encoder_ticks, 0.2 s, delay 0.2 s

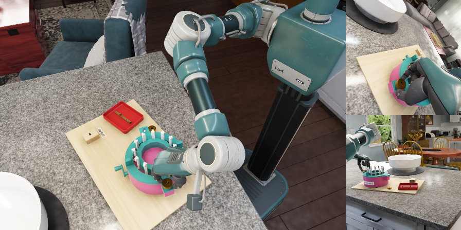R joints 103 1 -110 71 -102 102 -55, 607 31 106, -2 -6 -100, 50 -86 4, 14, tips 14 27 124, 15 68 126, 6 44 64, -10 42 57, -22 41 52. Torso joints 717. Base. Camera 785 282 721, -41 -52 -75, -78 62 -1
3219,2058,802,2854,890,3206,1420,14,14,27,124,15,68,126,6,44,64,-10,42,57,-22,41,52,717,0,0,2048

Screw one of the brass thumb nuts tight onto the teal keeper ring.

3249,2169,796,3032,797,3024,1189,20,14,23,124,15,71,126,6,43,69,-10,42,60,-21,40,56,717,0,0,2048
